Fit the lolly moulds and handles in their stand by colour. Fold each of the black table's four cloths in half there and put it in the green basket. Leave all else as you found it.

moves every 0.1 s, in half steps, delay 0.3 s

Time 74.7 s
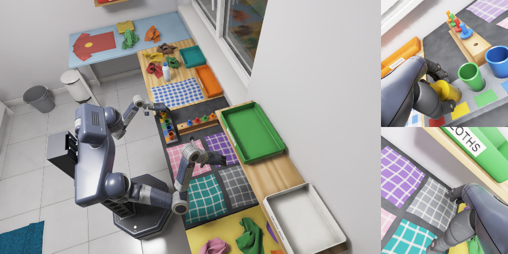C555 R507766372500600500596500529096t515488623i521606624m504606625r487607622l472604602e465779324 L428814490517598495406515471032t515479624i524433625m507431625r490460565l479461558e343821463

L502498500502498510500r500500497l500500498e509488530
L504498498502500510500t500492498r500500497l500500498
L504498498502500510500i500504499l500499498
L504496498502500510500r500499498l500499498
L504496498502500510500m501506498r500499498l500499498
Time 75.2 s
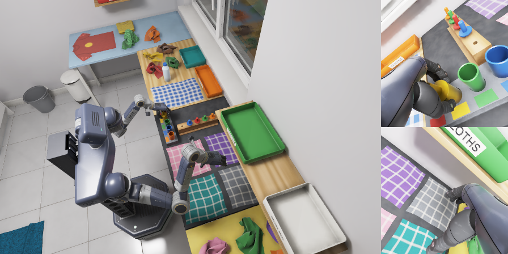C555 R507766372500600500596500529096t515488623i521606624m504606625r487607622l472604602e465779324 L429814490512599497405510470031t515478624i524433625m506430625r490460561l479461555e344819467

L504498498502500510500t499491499
L502498498502500510500r499499499l500499499
L502498498502500508500l500499499
L502500498502500506500t500490498r500498499
L500504498500500504500
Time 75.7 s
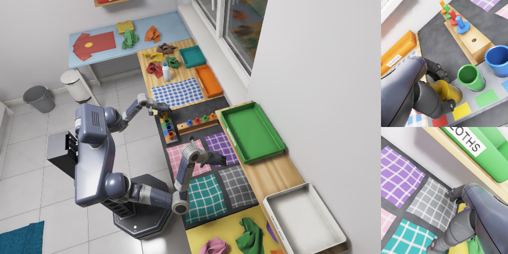C555 R507766372500600500596500529096t515488623i521606624m504606625r487607622l472604602e465779324 L430814490501600499404500471031t515478624i524434625m507431625r490459557l478459552e347814477

L500508498500500502500
L498508498t501489498
L498504498m499506498
hold
Lr499499500
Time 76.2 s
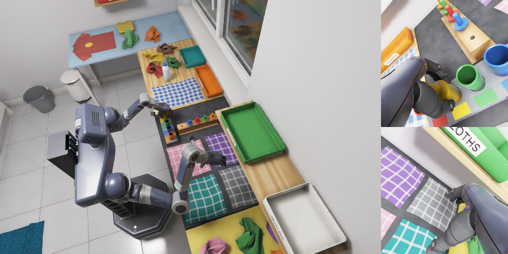C555 R507766372500600500596500529096t515488623i521606624m504606625r487607622l472604602e465779324 L430815490497600500404497471031t514478624i524434625m507431625r490458556l478458551e348813478

hold
Lt500494499i500502500m500503499
Lt499500500i500499500m501500500r501501500
Lt500502500i500498500m500498500
Lt500503500i500497500m500497500
Lt500503500i500496500m500496500
